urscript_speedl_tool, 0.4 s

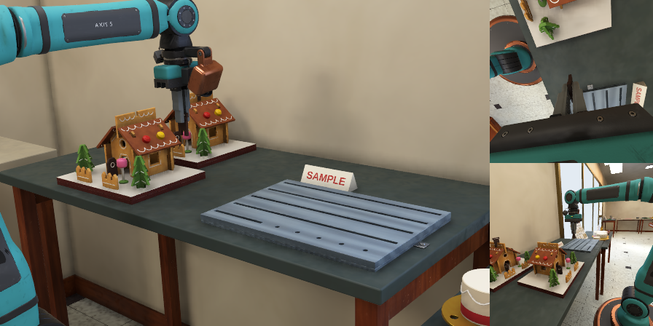R -155 280 1431, 1 100 -1, 65 0 76, 7. Camera 474, -1 27 96, 100 4 0

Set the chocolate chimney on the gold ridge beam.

speedl(in_tool([0.218, 0.055, -0.071, 0.00, 0.00, -0.01]), a=5)
rq_move(237)
